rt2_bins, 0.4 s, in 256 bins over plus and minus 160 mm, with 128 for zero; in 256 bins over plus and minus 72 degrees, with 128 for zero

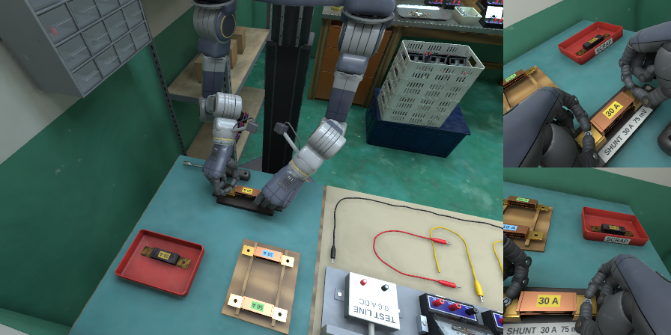R 461 -61 37, 14 35 -93, 92 -39 -1, 0, tips 18 36 106, 19 57 108, 6 43 69, -10 40 61, -21 39 55. L 462 37 38, -16 -34 -93, -92 39 1, 0, tips 18 -35 106, 20 -56 108, 6 -44 68, -10 -40 61, -21 -40 55. Base. Camera 847 106 633, -62 -17 -77, -25 97 0

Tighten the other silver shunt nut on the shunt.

0 128 127 129 128 127 113 255 128 129 128 128 126 127 128 128 124 128 129 125 127 129 126 128 128 129 128 127 113 255 128 129 128 128 128 128 128 128 126 128 127 126 127 127 126 128 128 128
